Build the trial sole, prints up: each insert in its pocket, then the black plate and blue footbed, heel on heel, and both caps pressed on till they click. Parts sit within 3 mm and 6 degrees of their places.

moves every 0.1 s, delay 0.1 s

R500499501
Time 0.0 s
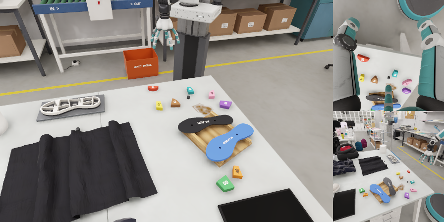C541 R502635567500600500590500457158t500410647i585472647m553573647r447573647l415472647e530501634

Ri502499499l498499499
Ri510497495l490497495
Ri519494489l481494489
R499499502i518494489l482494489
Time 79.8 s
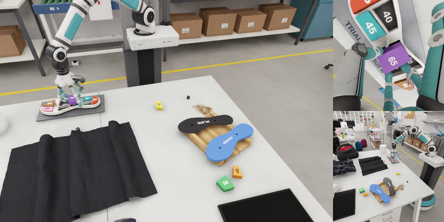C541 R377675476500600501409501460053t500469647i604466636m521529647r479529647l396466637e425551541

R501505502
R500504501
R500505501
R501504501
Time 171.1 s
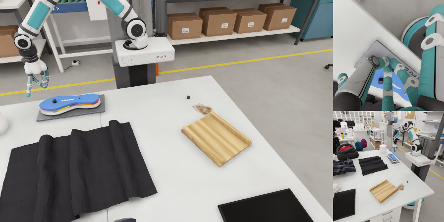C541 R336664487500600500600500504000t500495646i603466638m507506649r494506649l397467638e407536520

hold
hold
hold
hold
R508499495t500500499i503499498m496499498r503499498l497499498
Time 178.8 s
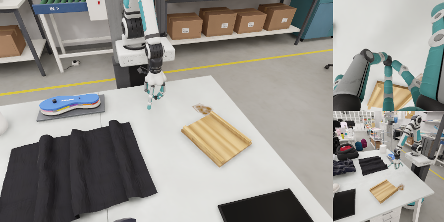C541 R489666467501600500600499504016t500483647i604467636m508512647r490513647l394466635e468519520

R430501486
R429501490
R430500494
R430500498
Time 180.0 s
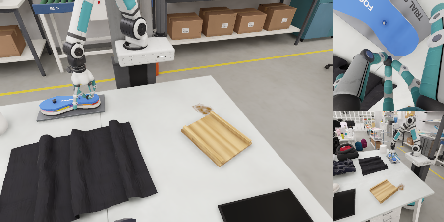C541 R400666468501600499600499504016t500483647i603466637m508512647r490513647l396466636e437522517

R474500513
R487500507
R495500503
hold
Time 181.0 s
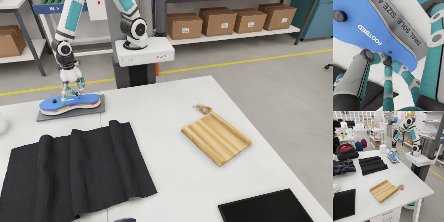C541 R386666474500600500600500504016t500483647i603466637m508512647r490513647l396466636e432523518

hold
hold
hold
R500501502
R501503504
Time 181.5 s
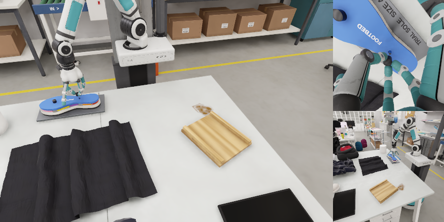C541 R387666473500600500600500504016t500483647i603466637m508512647r490513647l396466636e432523518

R501505504
R501506503
R500506502
R500505501
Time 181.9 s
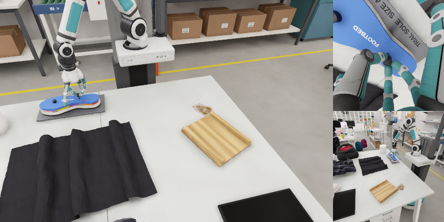C541 R387669475500600500600500504016t500483647i603466637m508512647r490513647l396466636e431524517

R500504501
R501505501
R501505500
R500505500
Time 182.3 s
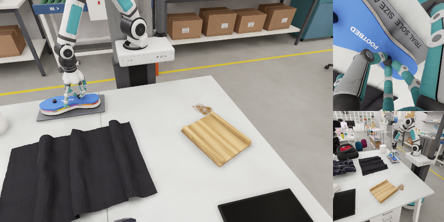C541 R387671475500600500600500504016t500483647i603466637m508512647r490513647l396466636e429525516

R500504500
R500503501
hold
hold
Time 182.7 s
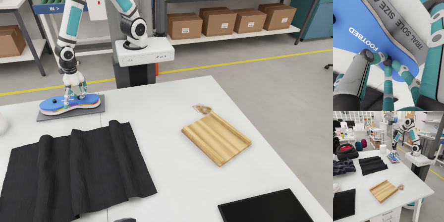C541 R387673475500600500600500504015t500483647i603466637m508512647r490513647l396466636e428526515

hold
Rt500502499m499499499r501499499
R501500500500501500500t500501500m499500500r501500500
Rt500499500m500501500r500501500
Rt500499500m501501500r499501500
Rt500499500m501501500r499501500
Rt500498500m501501500r499502500
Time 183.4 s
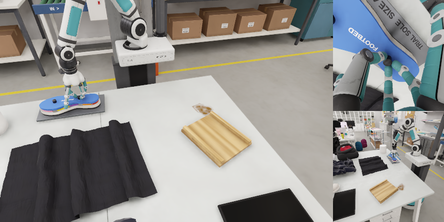C541 R387673475500600500600500503018t500482647i603466637m509513647r490514647l396466636e428526515

R500497501t500497500m501502500r498502500
R500493501
R500491500t500500499i504499497m502503500r499501500l496499497
R499491499500499500500t500501500i506498495m502502500l494498495
R499494499i507498494l493498495
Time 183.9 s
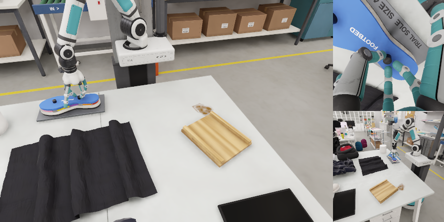C541 R387671475500600500600500503023t500479647i604466636m510515647r488515647l396466636e429525516

Rt500501500i506498495l494498496
Rl496499497
Ri503499498
Rt500502500m499498500r501499500l499499499
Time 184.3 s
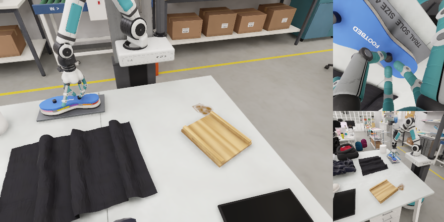C541 R387669475500600500600500504023t500480647i612463630m511516647r488515647l388464630e430525517

Rt500505500m497496500r503496500
Rm497496500
Rt500505500m497495500r503496500
Rt500505500m497495500r504496500
Rt500505500m497495500r504496500
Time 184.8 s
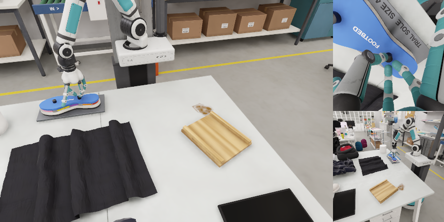C541 R387669475500600500600500504014t500485647i613463629m509512647r491512647l387463629e430525517

Rt500505500m496495500r504496500
Rt500505500m495495501r504495500
Rt500505500m495494501r505494501
Rt500501499m495495500r505494501
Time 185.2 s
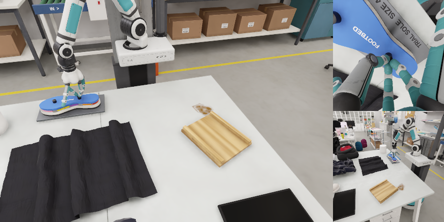C541 R387669475500600500600500504003t500491647i613463629m507508648r493508648l387463629e430525517

Rt500508495i499500501m492491495r507492493l501501501
Rt500517489i496501503m486483489r513486487l504501503
Rt500520487i493502506m484482487r514485484l507502506
R500501500t500512493i494502505m488488492r510491491l506502505
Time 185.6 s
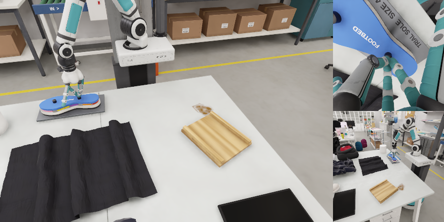C541 R387669475500600500600500504000t500495646i612464630m506504650r494504649l389464631e430525517

R500502500t500504498i494502505m493494496r506496496l506502505
R500505500t500501499i494502505m495497497r504498497l506502505
R500508501i494502505l506502504
R500510501t500502498i496501503m495498497l503501502
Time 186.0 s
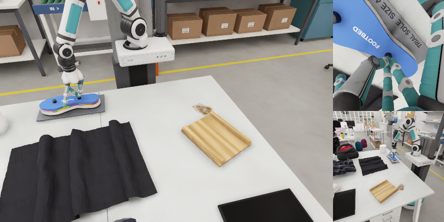C541 R387670475500600500600500504000t500494646i604466636m506503650r493505648l396466637e430525516

R500513501t500505497i502500499m493496497r506496497l499500499
R500515500i505499496l498500498
R499517501t500506497i507498494l497499498
R499518501i507498495l497499498
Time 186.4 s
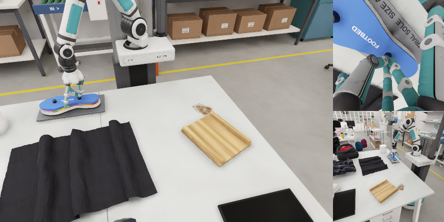C541 R387670475500600500600500504000t500493646i602467639m506502650r493505648l398467638e429525516

Rm493496496l497499498
R499514501t500507497i505498496m493495496r507495496
R499509501
R499504501
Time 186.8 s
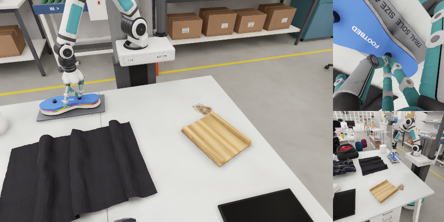C541 R387670475500600500600500504000t500493646i608465634m506503650r493505648l395466636e429525516

R500499501
R500498500r507495496l499500499
Rt500506497m492493496r507494496
Rt500507496m491492495r507494495l500500499
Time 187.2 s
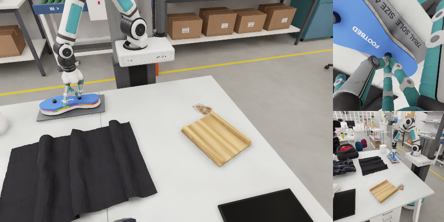C541 R387669475500600500600500504000t500494646i609465633m506504650r494505648l395466636e430525517

Ri499500501m491491494r508493495l501500501
R500499501r507493494
R500495501t500499498i500500499m496499497r502500497l499499499
R500489501t500486500i503499497m507514499r491516501l495498496
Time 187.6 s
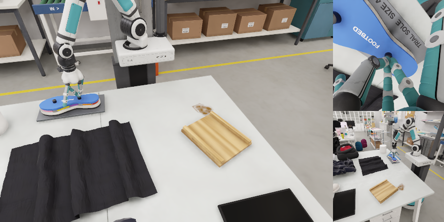C541 R387669475500600500600500504000t500495646i608465633m506504650r494505648l395466636e430525517

R500480500t500473501m514524497r487521500l493498494
R500471500t500474502i503499498m512520497r488519500l493498494
R501462500t500481501m512517498r490514499
R501457501t500492500i504499496
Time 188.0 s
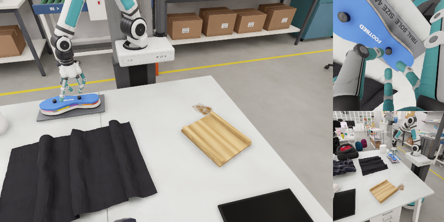C541 R387659475500600500600500504042t500469647i609464633m516522647r483523647l388464630e435522521

R500458501i504499496
R500464500
R500474500
R500483500m500501500
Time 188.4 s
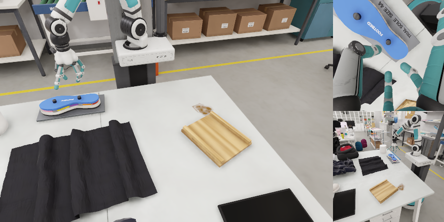C541 R387642475500600500600500504055t500464647i612463629m521528647r479529647l387463629e444517530

R500492500
hold
hold
hold
hold
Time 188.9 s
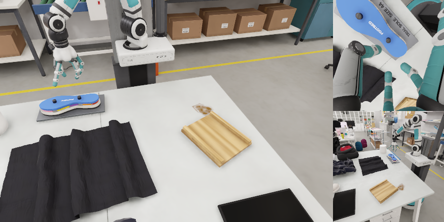C541 R387639475500600500600500504056t500464647i613463629m521529647r479529647l387463629e446517532

hold
R499500501
hold
hold
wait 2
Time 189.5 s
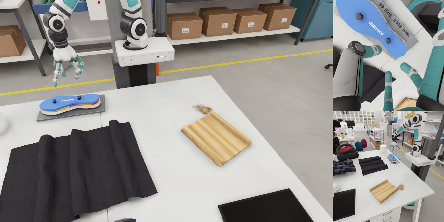C541 R386639475500600500600500504056t500464647i613463629m521529647r479529647l387463629e446517532

hold
hold
hold
hold
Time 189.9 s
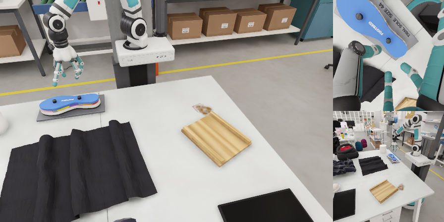C541 R386639475500600500600500504056t500464647i613463629m521529647r479529647l387463629e446517532

hold
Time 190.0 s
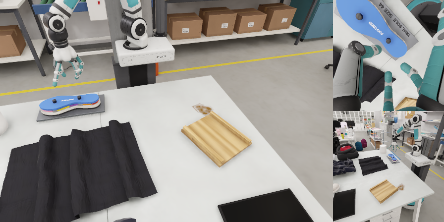C541 R386639475500600500600500504056t500464647i613463629m521529647r479529647l387463629e446517532

hold
hold
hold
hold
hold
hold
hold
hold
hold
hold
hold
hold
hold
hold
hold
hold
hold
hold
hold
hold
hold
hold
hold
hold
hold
R500499500
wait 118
done
